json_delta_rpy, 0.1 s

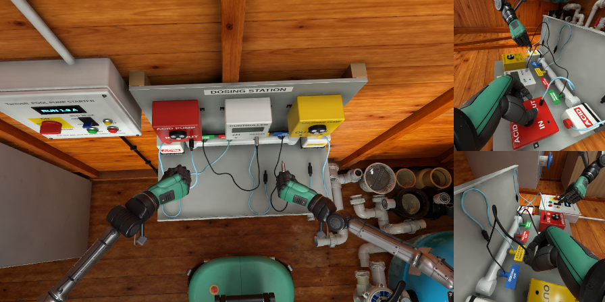R 517 -122 155, 83 6 -56, -1 99 10, 0, tips 13 38 124, 16 57 126, 7 44 67, -10 41 60, -21 40 54. L 520 204 258, 77 0 -63, 0 100 0, 11, tips 15 -28 124, 15 -65 126, 6 -44 74, -10 -40 66, -22 -39 60. Camera 333 77 1156, 26 -2 -97, -4 -100 1

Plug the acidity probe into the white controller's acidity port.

{"right": {"position": {"x": -3.6, "y": 11.1, "z": 18.6}, "rotation": {"roll": -0.1, "pitch": 0.3, "yaw": 0.0}, "little": {"little_x": -0.3, "little_y": 0.0, "little_z": -1.0}}, "left": {"grip": 0.11}}
